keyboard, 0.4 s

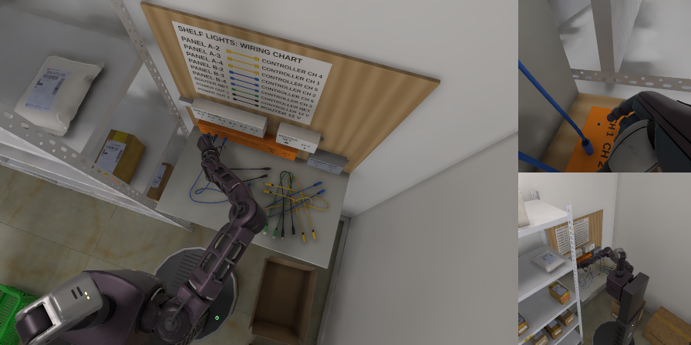R -179 1010 483, 36 67 65, -86 -4 52, 58, tips 13 -9 104, 12 86 104, 5 37 62, -8 34 55, -18 33 50. Base. Camera 1977, 1 94 33, 100 -1 0

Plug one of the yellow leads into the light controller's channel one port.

> d52 s57 k5 e17 j12 x31 thumb 0 16 -14 index 1 -18 -12
